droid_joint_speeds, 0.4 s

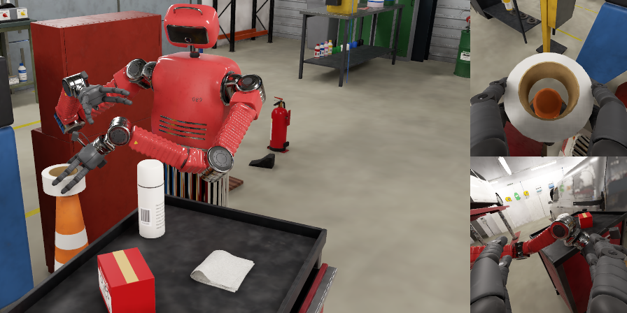R joints 32 47 -14 135 91 -48 96, 424 -84 273, 37 92 -10, 88 -39 -28, 126, tips 18 -74 147, 18 74 147, -18 74 147, -18 -74 147. L joints 58 8 -48 84 56 -69 83, 609 -116 84, 35 -65 -67, -88 -47 0, 119, tips 18 68 148, 18 -67 147, -18 -67 147, -18 68 147. Torso joints 722. Camera 1801 1059 816, -83 -41 -38, -45 89 3

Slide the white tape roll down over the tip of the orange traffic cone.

[0.00, 0.00, 0.00, 0.00, 0.00, 0.00, 0.00, 0.00, 0.000, 0.000, 0.000, 0.000, 0.000, 0.000, 0.000, 0.000, 0.000, 0.000, 0.000, 0.000, -0.04, 0.03, 0.00, 0.02, 0.00, 0.02, -0.02, 0.17, 0.000, 0.004, 0.000, 0.000, -0.008, 0.000, 0.000, -0.009, -0.002, 0.000, 0.008, 0.000, 0.000]
